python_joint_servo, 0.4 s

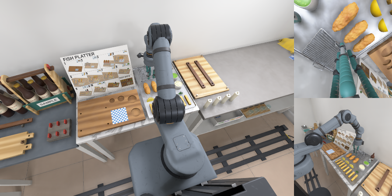R joints -3 12 56 78 -15 54 67, 660 -64 61, 0 -1 -100, -100 -1 0, 31. Torso joints 862. Base. Camera 8 150 803, 53 -15 -84, -27 -96 0
arm.servo_j([-0.049, 0.207, 0.970, 1.369, -0.256, 0.936, 1.164])
arm.gripper.move(0.031)
torso.move(0.862)
base.move(0.000, 0.000, 0.000)

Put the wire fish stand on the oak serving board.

arm.servo_j([-0.054, 0.213, 1.001, 1.374, -0.242, 0.890, 1.175])
